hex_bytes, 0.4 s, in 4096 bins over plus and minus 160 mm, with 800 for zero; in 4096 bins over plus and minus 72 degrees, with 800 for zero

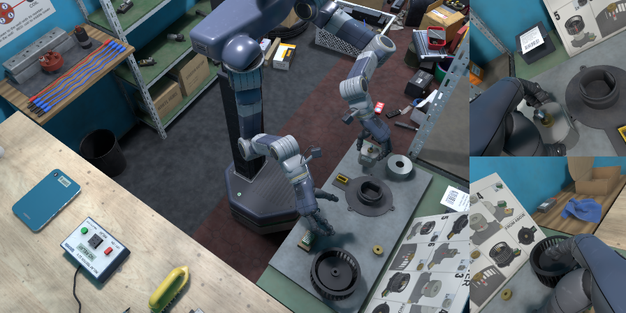R 182 993 458, 73 64 -23, -30 0 -95, 94, tips 15 -8 124, 23 100 126, 7 102 125, -10 40 66, -21 39 59. L 351 1046 709, -10 99 -14, -84 -1 54, 53, tips 15 -13 125, 24 -82 125, 5 -81 125, -9 -41 58, -21 -40 53. Base. Camera 2060, -8 82 57, 99 10 0

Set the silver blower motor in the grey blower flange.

800800800800800800043800800800800800800800800800800800800800800800A756B27817F88078339A08008008008008008008008008007FC7EF7F27FB7F37F1800800800
